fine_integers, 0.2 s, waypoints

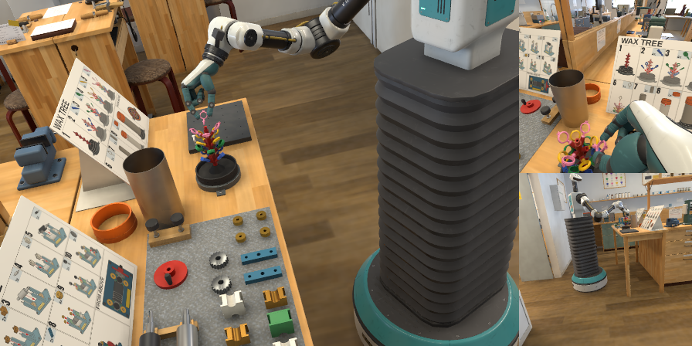R 533 -342 1032, 23 52 -82, 92 -40 0, 7, tips 15 30 124, 15 61 126, 6 44 69, -10 41 62, -21 39 56. Base. Camera 911 726 1657, -34 -72 -60, -83 53 -16
53294,-34216,103184,-22765,-14858,-7108,739,1542,3025,12428,1540,6119,12552,647,4409,6910,-960,4110,6172,-2132,3940,5583,0,0,0

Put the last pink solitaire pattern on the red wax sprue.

53419,-34178,102997,-22031,-15122,-6423,0,1501,3425,12280,1646,5692,12452,639,4398,6886,-966,4126,6164,-2047,3882,5587,-18,-3,-7
